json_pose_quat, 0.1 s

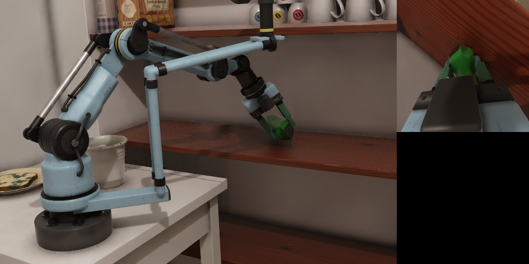R 242 -563 51, -3 -53 -85, 9 84 -53, 53. Camera -1015 -71 380, 95 -20 -24, -22 -97 -6
{"arm": {"position": [0.242, -0.563, 0.051], "rotation": [0.004, -0.047, -0.959, 0.278], "gripper": 0.053}}

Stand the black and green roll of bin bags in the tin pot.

{"arm": {"position": [0.245, -0.538, 0.061], "rotation": [0.029, -0.013, -0.954, 0.299], "gripper": 0.043}}
